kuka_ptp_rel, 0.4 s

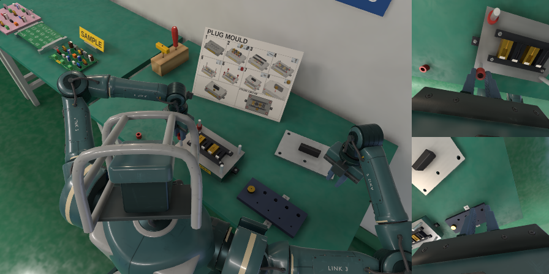R joints 128 75 -104 104 -75 110 59, 381 -401 184, -1 -1 -100, -49 -87 1, 21. L joints 117 37 -110 110 -71 81 50, 417 135 96, 1 0 -100, -29 -96 0, 21. Torso joints 258. Base. Camera -173 -188 944, 58 21 -79, 37 -93 2

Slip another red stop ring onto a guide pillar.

L: PTP_REL {A1 -0.27, A2 -0.10, A3 -0.11, A4 0.05, A5 -0.28, A6 -0.25, A7 0.14}
L: GRIP(0.0)
